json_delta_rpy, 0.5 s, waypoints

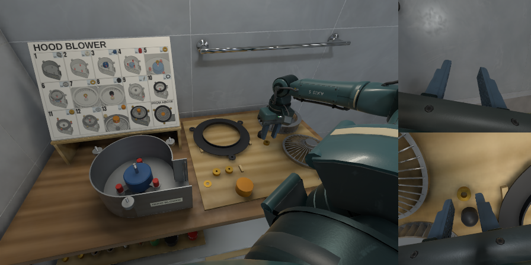R 331 -603 852, 1 1 -100, 48 88 1, 33. L -144 375 396, -42 -10 -90, -75 59 29, 41. Base. Head -40 40. Camera 95 -54 1311, 59 -49 -64, -64 -77 0

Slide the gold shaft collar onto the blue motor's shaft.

{"right": {"position": {"x": 0.0, "y": -0.3, "z": -28.1}, "rotation": {"roll": -0.3, "pitch": -0.8, "yaw": 0.0}, "grip": 0.11}, "left": {"position": {"x": 0.0, "y": 0.0, "z": 0.1}, "rotation": {"roll": -0.1, "pitch": 0.0, "yaw": -0.1}, "grip": 0.38}, "base": {"forward": -0.5, "left": 0.2, "turn_left": 0.0}}
